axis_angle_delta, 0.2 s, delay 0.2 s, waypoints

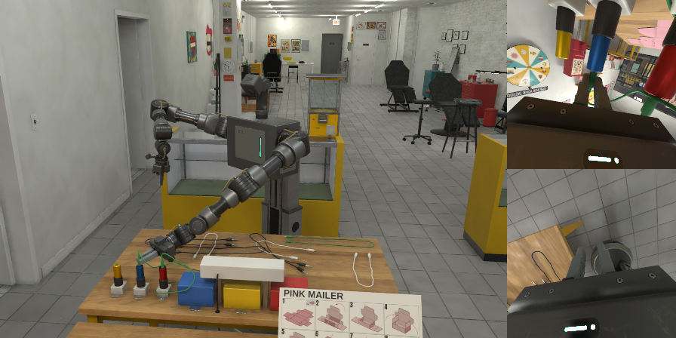R 420 -392 203, 8 -12 -99, -82 -57 0, 23. L 846 152 137, 98 1 -18, -2 100 0, 11. Base. Camera 1532 1474 943, -66 -69 -30, -72 70 0

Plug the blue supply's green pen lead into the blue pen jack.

right position: 0.1 -0.1 -0.1; rotation: 0.47 0.50 -0.73 0.8
left position: 0.0 0.0 -1.3; rotation: -0.06 0.96 -0.26 0.6; gripper: 0.0
base: 0.0 0.0 0.0
